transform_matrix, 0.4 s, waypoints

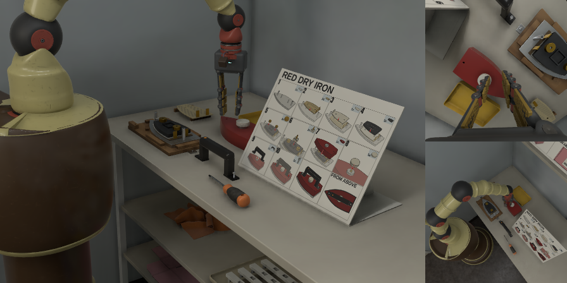R 585 -141 106, 1 -1 -100, -53 85 -1, 31. Base. Camera -667 -1412 701, 63 68 -37, 74 -68 1
matrix: -0.847 -0.532 0.006 0.585 -0.532 0.847 -0.007 -0.141 -0.001 -0.009 -1.000 0.106; gripper: 0.031
base: 0.000 0.000 0.000

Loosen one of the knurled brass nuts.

matrix: -0.965 0.261 0.000 0.553 0.261 0.965 -0.005 -0.120 -0.002 -0.005 -1.000 0.105
